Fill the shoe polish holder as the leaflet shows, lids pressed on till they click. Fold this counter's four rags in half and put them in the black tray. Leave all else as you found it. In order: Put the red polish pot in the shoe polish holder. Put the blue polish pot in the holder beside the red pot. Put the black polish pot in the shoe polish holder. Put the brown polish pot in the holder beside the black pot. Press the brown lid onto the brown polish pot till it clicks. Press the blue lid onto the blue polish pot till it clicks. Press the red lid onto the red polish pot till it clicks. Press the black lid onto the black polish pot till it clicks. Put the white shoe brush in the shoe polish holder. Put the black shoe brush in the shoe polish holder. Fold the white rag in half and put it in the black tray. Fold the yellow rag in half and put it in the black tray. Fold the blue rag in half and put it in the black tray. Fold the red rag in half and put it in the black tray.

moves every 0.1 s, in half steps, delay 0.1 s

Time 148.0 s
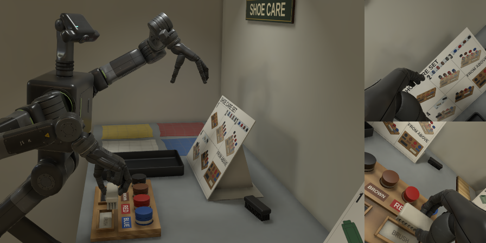C515 R453630526501600500599499515028t515525624i523568625m506567625r489542556l478542551e354599510 L510568633500600500400500503096t515512623i521394624m504394625r487393622l472396602e473547707

R487550500
R498530501
hold
R501502502
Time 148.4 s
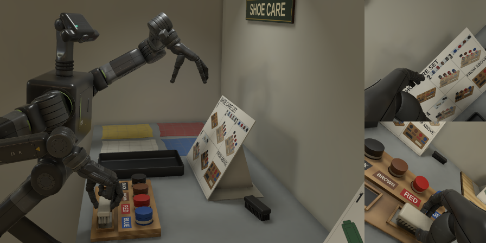C515 R449640525501600500599499515028t515525624i523568625m506567625r489542556l478542551e348600515 L510567633500600500400500503096t515512623i521394624m504394625r487393622l472396602e473547707

hold
hold
Rt502534487r500501499l500500499
hold
hold
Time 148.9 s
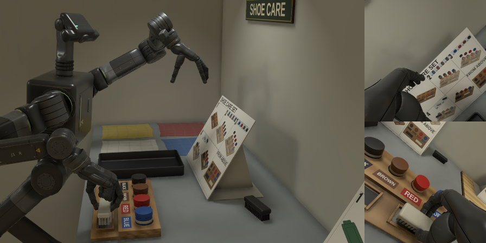C515 R449640525500600500599500515028t515525624i523568625m506567625r490542556l478542551e348600515 L510567633500600500400500503096t515512623i521394624m504394625r487393622l472396602e473547707

R503496501
hold
hold
hold
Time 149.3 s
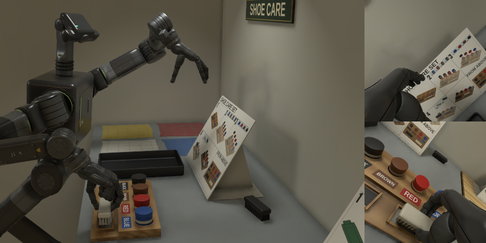C515 R449640525500600500599500515028t515525624i523568625m506568625r490543556l478542551e348600515 L510567633500600500400500503096t515512623i521394624m504394625r487393622l472396602e473547707

R502500504
R502502504
R500504504
R500506504
R502510504
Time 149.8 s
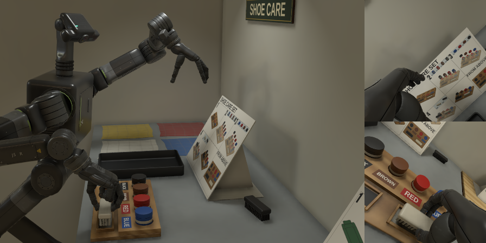C515 R449641526500600500599500515028t515525624i523568625m506568625r490543556l478542551e348600514 L510567633500600500400500503096t515512623i521394624m504394625r487393622l472396602e473547707

R502510504
R502510504
R501508502
R501508502
